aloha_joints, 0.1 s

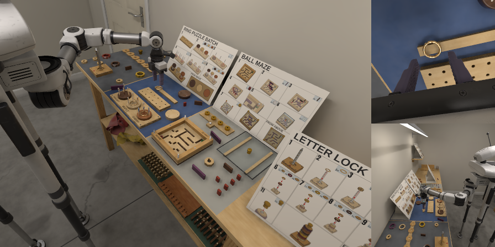R joints -61 98 91 97 82 88 145, 754 112 62, 0 0 -100, -1 -100 0, 52. Torso joints 612. Base. Camera 181 -800 696, 49 57 -66, 78 -63 4
[-1.067, 1.718, 1.591, 1.697, 1.423, 1.534, 2.523, 0.47, 0.612, 0.000, 0.000, 0.000]

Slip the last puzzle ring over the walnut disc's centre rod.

[-1.069, 1.704, 1.608, 1.705, 1.445, 1.515, 2.518, 0.47, 0.612, 0.000, 0.000, 0.000]
